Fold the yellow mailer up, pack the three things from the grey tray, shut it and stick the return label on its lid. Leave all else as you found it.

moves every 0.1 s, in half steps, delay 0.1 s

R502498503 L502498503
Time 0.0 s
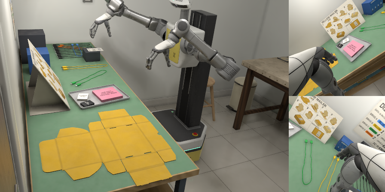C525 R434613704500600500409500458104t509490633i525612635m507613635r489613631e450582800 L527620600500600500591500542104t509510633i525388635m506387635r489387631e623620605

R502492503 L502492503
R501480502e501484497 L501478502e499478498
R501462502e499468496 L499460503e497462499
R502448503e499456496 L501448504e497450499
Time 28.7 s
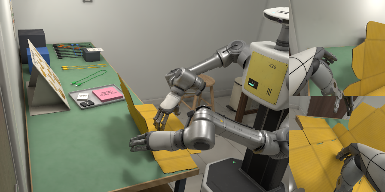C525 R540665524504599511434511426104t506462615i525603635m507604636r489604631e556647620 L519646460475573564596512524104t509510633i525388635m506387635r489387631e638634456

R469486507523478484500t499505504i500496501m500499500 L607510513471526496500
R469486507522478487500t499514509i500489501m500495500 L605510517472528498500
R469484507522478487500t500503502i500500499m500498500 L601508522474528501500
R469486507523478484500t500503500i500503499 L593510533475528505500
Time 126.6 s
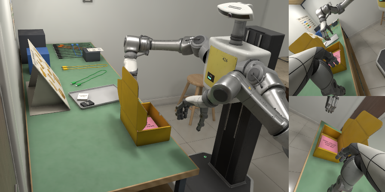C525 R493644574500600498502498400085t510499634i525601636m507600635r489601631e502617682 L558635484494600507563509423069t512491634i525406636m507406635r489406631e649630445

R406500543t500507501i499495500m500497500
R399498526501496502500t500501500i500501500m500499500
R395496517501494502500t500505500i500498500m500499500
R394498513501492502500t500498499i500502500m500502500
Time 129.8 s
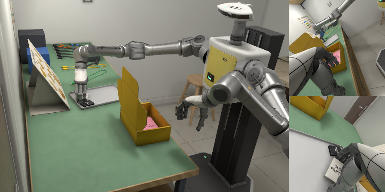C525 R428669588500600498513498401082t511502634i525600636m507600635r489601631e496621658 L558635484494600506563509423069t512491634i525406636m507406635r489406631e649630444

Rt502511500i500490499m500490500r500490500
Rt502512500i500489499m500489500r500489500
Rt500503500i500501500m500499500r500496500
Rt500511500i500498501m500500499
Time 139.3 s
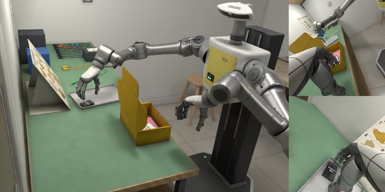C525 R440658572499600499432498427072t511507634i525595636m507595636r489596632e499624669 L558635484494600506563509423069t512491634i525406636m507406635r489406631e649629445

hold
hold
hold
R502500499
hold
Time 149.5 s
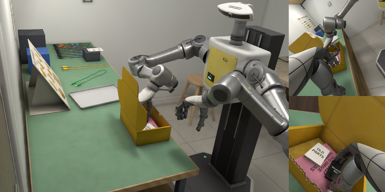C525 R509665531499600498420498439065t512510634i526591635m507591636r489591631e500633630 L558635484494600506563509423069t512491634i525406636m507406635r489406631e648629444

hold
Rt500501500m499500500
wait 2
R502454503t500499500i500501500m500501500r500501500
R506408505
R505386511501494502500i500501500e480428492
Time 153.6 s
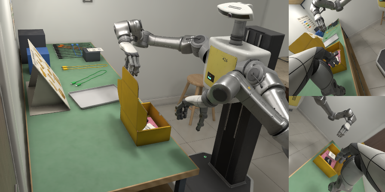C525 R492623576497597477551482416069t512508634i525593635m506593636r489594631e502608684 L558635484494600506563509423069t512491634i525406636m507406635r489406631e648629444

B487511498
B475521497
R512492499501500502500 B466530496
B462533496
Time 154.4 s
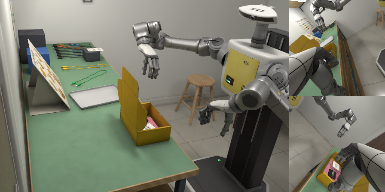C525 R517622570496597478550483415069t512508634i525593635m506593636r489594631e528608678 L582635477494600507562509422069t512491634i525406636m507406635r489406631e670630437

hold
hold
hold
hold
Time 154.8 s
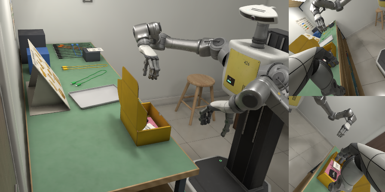C525 R516623570497597478550482415069t512508634i525593635m506593636r489594631e529608678 L581635477495600506562508422069t512491634i525406636m507406635r489406631e671630436

hold
hold
R461500483 L458488510501508504500
R423498463 L418478515500518507500
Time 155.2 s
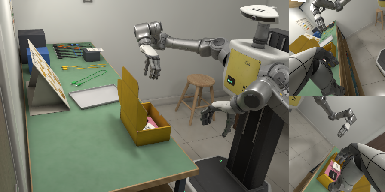C525 R517623570496597478550483415069t512508634i525593635m506593636r489594631e529608678 L582635477494600507562509422069t512491634i525406636m507406635r489406631e672630436

R404500452497492499500 L394474515501522509500
R406500456494482502500 L394474515500522510500
R423496463492474506500 L399472519501522512500
R439494472490468507500 L402472520499522513500
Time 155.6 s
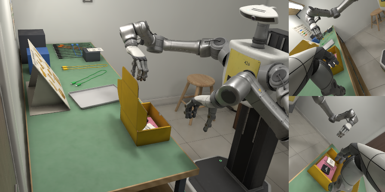C525 R499623561499597476555481419069t512508634i525593635m506593636r489594631e524610663 L562631480491599509550512414069t512491634i525406636m507406635r489406631e649629437

R450496477489466508500 L400472518499522513500
R455498480487466506500 L399474516501524512500
R457498481490464507500 L405478510502528513500
R460498481490466507500 L413482502503532515500
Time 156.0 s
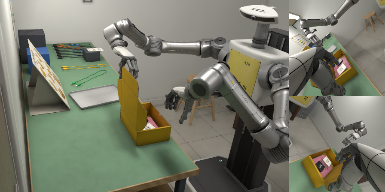C525 R488622556502595468573477436069t512508634i525593635m506593636r489594631e520608646 L541625483485598511533516407069t512491634i525406636m507406635r489406631e626626443

R478496486493478505500 L429488493503534515500
R495498496 L442492489502534513500
L452494487502534513500
L455496488504536512500e437456539
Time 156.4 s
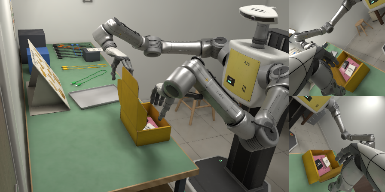C525 R482622552505593464583476450069t512508634i525593635m506593636r489594631e520605634 L525623482480596519509521403069t512491634i525406636m507406635r489406631e609621451

L455498485504536512500e439438538
L459498482504532512500e441430538
L476496490501520509500
L493496497
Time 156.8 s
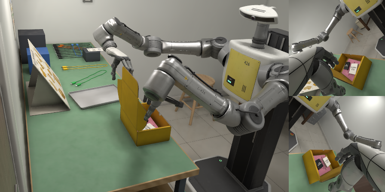C525 R482623553504593464583477450069t512508634i525593635m506593636r489594631e520605634 L515623479478594528482524405069t512491634i525406636m507406635r489406631e597610458

hold
hold
hold
hold
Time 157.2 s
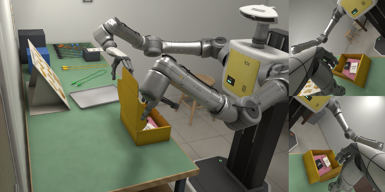C525 R482622553504593464583477450069t512508634i525593635m506593636r489594631e520605634 L514622479477593528479523405069t512491634i525406636m507406635r489406631e595608459

R503498501
R504498499
L506498501
hold
hold
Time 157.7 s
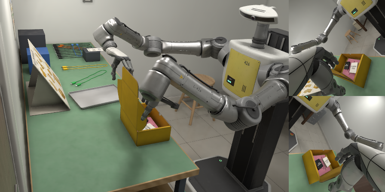C525 R482622552504593464583477450069t512508634i525593635m506593636r489594631e520605634 L514622479477593528479523405069t512491634i525406636m507406635r489406631e596608459

hold
R511512488500514500500t501503500i500496500m500496500r500496500 L493514525500488500500t501497500i500503500m500503500r500503500
R519526472501524502500t501505500i500495500m500495500r500495500e502528523 L486526544500478500500t501496500i500505500m500505500r500505500
R518522470500514500500i500495500m500495500r500495500e502516506 L486522544500486500500t501496500m500505500r500505500
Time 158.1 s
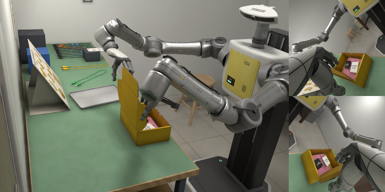C525 R483624550502593464580477445066t512510634i525591635m506591636r489592631e520606635 L512624481476593527484523404066t512490634i525408636m507408635r489407631e596610459

R514506478500500500500t501504500i500495500m500495500r500495500e501504480 L492508530500500500500t501496500i500505500m500505500r500505500
R511500488500500500500t500499500i500495500m500495500r500495500e501502487 L499502516497500499500t501496500i500505500m500505500r500505500
R510502498503510501500i500495500m500495500r500495500 L507502507496490498500t501496500i500505500m500505500r500505500
R515500504506522501500i500495500m500494500r500495500 L513500508496478498500t501496500i500505500m500505500r500505500
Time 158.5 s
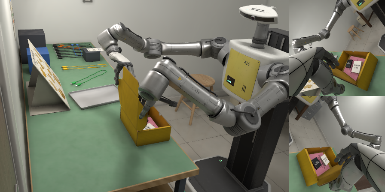C525 R485627546501594465578477441057t512512634i525585635m506585636r489586631e520608636 L511627486476594524488522403055t513485634i525414636m507414635r489413631e596614459

R519498504507530503500i500495500m500494500r500495500 L514498513493472497500t501496500i500505500m500505500r500505500
R522498500507534503500i500495500m500494500r500495500 L513500515493468497500t501496500i500505500m500505500r500505500
R520500498507536503500i500495500m500494500r500495500 L513500518495464496500t500501500i500506500m500505500r500505500
R518502495507536500500i500495500m500494500r500495500 L511502519497462495500i500506500m500505500r500505500
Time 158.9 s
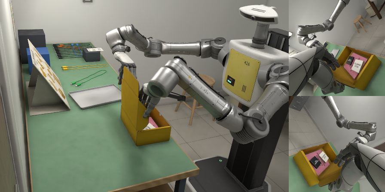C525 R488627547492595471564482425053t512509634i525579635m506578636r489582631e520610644 L513627488474595514509517402046t513482634i525420636m506420635r489419631e603618455

R518502495507536500500i500495500m500494500r500495500 L510500518497466495500i500506500m500505500r500505500
R520500494507526500500i500495500m500494500r499495500 L508500519497476495500i500506500m500505500r500505500
R519500492507514500500i500495500m500494500r499495500 L508502519497488495500i500506500m500505500r500505500e502494496
R516500491506506498500i500495500m500494500r499495500 L508502519495494493500i500506500m500505500r500505500e496490501
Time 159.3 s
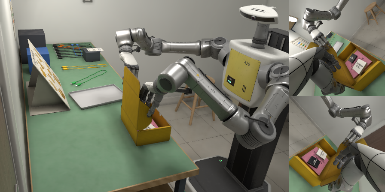C525 R492627546487597478547487413047t512509634i525573635m506570636r489577631e521610650 L514627492475597506530514406042t513486634i525428636m506427635r489425631e608620451

R516500491506502498500i500495500m500494500r500495500 L505500518495498493500i500506500m500505500r500505500
R515500490506500501500i500495500m500494500r500495500 L503498518495500496500i500506500m500505500r500505500
R512500489506500501500i500495500m500494499r500495500 L500498514496500498500i500506500m500505500r500505500
R509498492504500499500i500495500m500494499r500496500 L501498512498500497500i500506500m500505500r500505500
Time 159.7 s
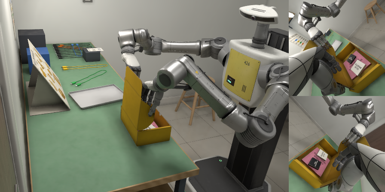C525 R494628544487598483545490411041t512507634i525566636m506563636r489570631e521609649 L515628495479598502532509406038t512488634i525435636m506433635r489431631e607618451

R507498493504500499500i500495500m500494500r500496500 L500498510498500497500i500506500m500505500r500505500
Ri500494500r500496500 L498498508498500497500i500506500m500505500r500505500
R502498496503500501500i500494500m500497500r500496500 L497498507i500505500m500505500r499506500
Ri500494500r500496500 Lm500505500r499506500
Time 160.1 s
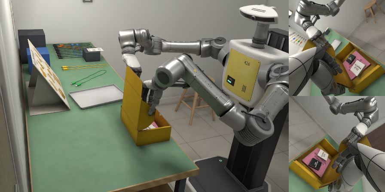C525 R495628543487598486545493411035t511507634i525560636m506556636r489565631e520608647 L515628496482598501533507406032t512489634i525442636m506439636r489437632e606617452

Rt501514500i499497498m500498499r500494500 L498498501i500502499m500505500r500506500
R500498500t502527497i498492495m500495497r500491500 L500498500t502480498i498508497m500502498r500507500
Rt504538493i497487492m499492495r500491500 Lt503468495i497514494m500504497r500507499
Rt503535492i498488494m499493496 Lt504459490i496517492m499506496
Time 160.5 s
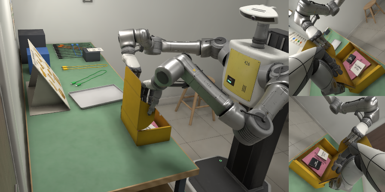C525 R494628543487598486545493411016t514520634i523552632m506552633r489557631e520607646 L514628496482598500533507406020t513483634i524449634m506444634r489444632e605617453

Rt502529491i498489496m499491497r500496500 Lt503469491
Rt501521493i498489498m500491498 Lt502474491i496512494m499509498r500502500
Rt501522493i497487496m501491497 Lt502475491i496513493m500507498r501505498
Rt501518494i498491496m502494497r500497499 Lt502474491i496514492m500508498r501506497
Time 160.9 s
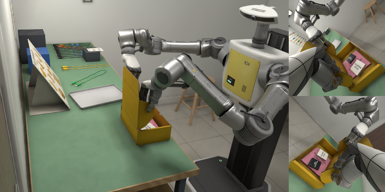C525 R494628542487598486545493411000t516532632i523545632m504548633r489551631e520607646 L514628496482598501533507406000t516467632i523454632m505450632r488447632e605617453

Rt501520494 Lt501479493i497509495m500506498
Rt501518495i499495498m501496498r500498499 Lt501481494i497507496m500504499r500503498
Rt501520494i499494497 Lt502477492i497509495m501505498
Rt501522492i498491495m501494496 Lt502474491i496511494m500506497
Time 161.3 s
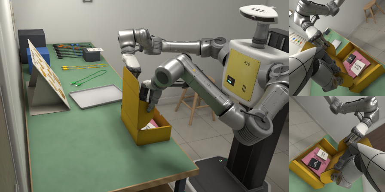C525 R494628542487598486545493411000t515531633i522544632m505548634r488551631e520607646 L514628496482598501532507406000t516468633i524455632m505452633r489448631e605617453

Rt501525491i497489494m500493496r500498499 L502496499t503471489m499507496
Rt502526490i497488493r500497499 Lt503471489i495513493
Rt502530489 Lt503470489m501508496
Rt502529489 Lt503470489i496514492m502509495
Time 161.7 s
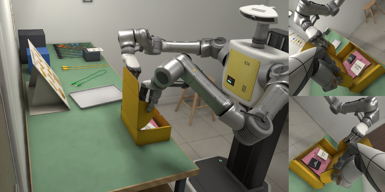C525 R494628542487598486545493411000t516532633i523544632m507547633r488551632e520607646 L514628496482598501532507406000t516467633i523455632m503451634r489449631e605617453

Rt502529489m498493496 Lt503470488
Rt502529489 Lt503470488
R505498497t502529489i496487493 L500496507t503470488
R510498486t502529489m499492495 L497498517t502471488
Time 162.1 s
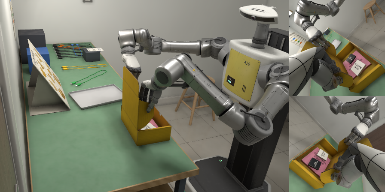C525 R494628542487598486545493411000t516532633i522545632m506548634r488551632e520607646 L514628496481598501532507406000t516467633i523455632m506452634r489448631e605617453

R512500482498500504500t502528489r501498499 L496500519498498504500t502471489r500502499
R512504489494500509500t502529489r501498498 L501502516495498511500t502470488r500501499
R513510498491500518500t502529489m500495497e503512522 L510508510494500519500t502470488m500506496
R514516503488500528500t502529489m500496497 L513514508489500527500t502470488i495516491
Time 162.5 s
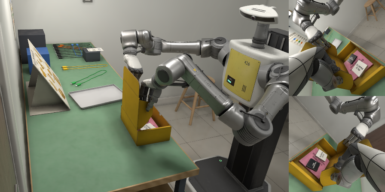C525 R496628540483597484545493411000t516531633i523545632m506545632r489548630e520608645 L513628498477597498533506406000t516467633i523454633m506454633r489451629e605618453

R515524504487498534500t502529489 L516522509487500534500t502470488
R515528504483498536500t502530489i495486492 L514526510485502537500t502470488
R514532503482498537500t502530489 L513530508483502539500t502470488r500499501
R511534502483498539500t502530489 L511532509485502537500t502470488
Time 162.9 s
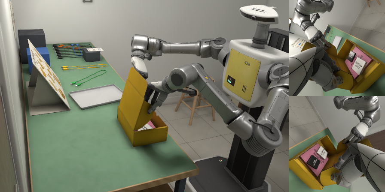C525 R498632541461589475546495411000t516531633i523545632m504545632r489546628e522612654 L515632499455588489532504405000t516467633i524454633m504454633r489452628e613625449

R508536502485496537500t502530489 L508534509485500537500t502470488m501506496
R507538500483496536500t502530489m501497498 L506536505483500536500t502470488
R506530498488498528500t502530489i495485491 L506528505488502528500t502470488
R506516498493498515500t502530489 L503514505494502516500t502470488m499505497
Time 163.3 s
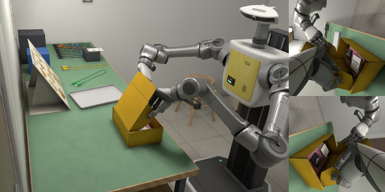C525 R498638541440573466548498412000t516531633i523545632m505545632r489546629e526623662 L516638499435573479532502405000t516467633i524454633m507454633r489451629e623637448

Rt502530489 Lt502470489m499504498r500501500
Rt502530489 Lt502470489
R502502499t502530489 Lt502470488
Rt502529489 L503500501t501484496i497508496m499502499
Rt502529489 L505502494498502501500t500499500i500499500m500500499r500499500
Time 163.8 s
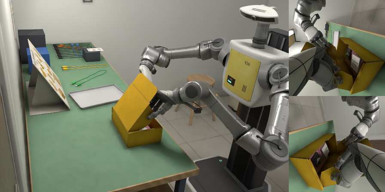C525 R498639541438570464548498412000t516531633i523545632m505545632r489547629e527627663 L516639499431569478532502405000t516467633i524454633m507454633r489452629e626640448

Rt502529489i495484490 L506502488t500501500m500499500
Rt502529489 L509502484499500503500r500498500
Rt502529489 L515496490499500503500i500499501m500499500r500498500
Rt502529489 L524490500498500504500t500501499r500498500
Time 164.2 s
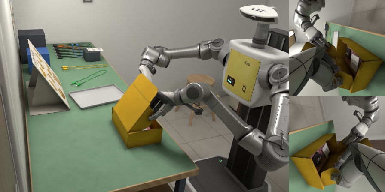C525 R498639541438570464548498412000t516532633i523545632m505546633r489547629e527627663 L517639497430569479531502405001t515469634i524452633m507452633r489451629e628640447

Rt502528490i495483490 L541470513t499504500i500495501m501496500r500494500
Rt502528489m501495497 L560444524t499506500i501487501m502486499r500492500
Rt501528489 L570434520503498498500t499508501i500478500m500474502r500481502
Rt501528489 L567446498509494492500t498509501i500477500m500479501r500485501
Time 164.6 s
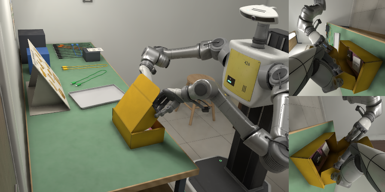C525 R498639540438570464548498413000t516532633i523545632m505547633r489548629e527627663 L525633499429567478531502405010t515472633i525446635m508446634r489445629e632638445

Rt501527490i495482489m500496498 L553470471515488483500t498510501i499483500m499484501r500484501
Rt501527490 L536494446522484475500t498511500i500488501m498491500r500489500
Rt501527490 L522510436526484475500t498511500i500490501m498490501r500487501e537490487
Rt501527490 L514514439528484478500t498511499i500490500m499490500r500487501
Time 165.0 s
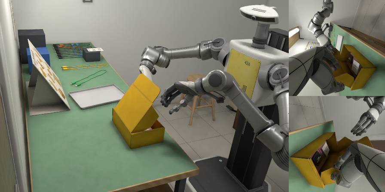C525 R498639540438570464548498413000t516532633i523545632m506547633r489548629e527627663 L536627494438576480539507408046t513484634i525422635m508421635r489425631e639631440

Rt501528490 L505512451529482482500t498511500i500489500m500489500r500486500
Rt501528490 L496510466532482487500t498511500i500489500m500489500r500486500
Rt501528490r499500500 L491510480533482492500t498511500i500489500m500489500r500487500
Rt501527490i494482489 L486510487534482496500t498510500i500489500m500489500r500488500
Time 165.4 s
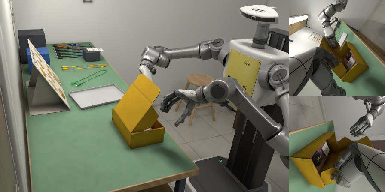C525 R498639540438570464548498413000t516533633i523545632m506547633r489548629e527627663 L538630484450586491551521417074t511498634i525408636m507408636r489408631e645632439

Rt501527490 L483508490534484496500t499509499i500489500m500489500r500489500
Rt501527489i494481488r500499500 L483508493535484498500
Rt501527489 L483508493535482498500
Rt501527490 L483510493535482498500t500499500
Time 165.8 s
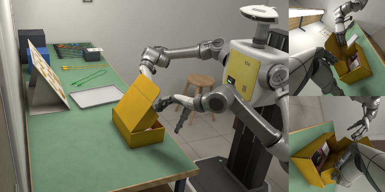C525 R498639540438570464548498412000t516532633i523545632m506547633r488549630e527627663 L535632482453588508561539431099t509510633i525394636m507395636r489394632e646639441

Rt501527490 L481508494535484498500
Rt501527490 L483508497535484498500t500498501
Rt501527490 L483508497534482496500t500498501
Rt501527490i494481488 L484508499534482496500t500497501
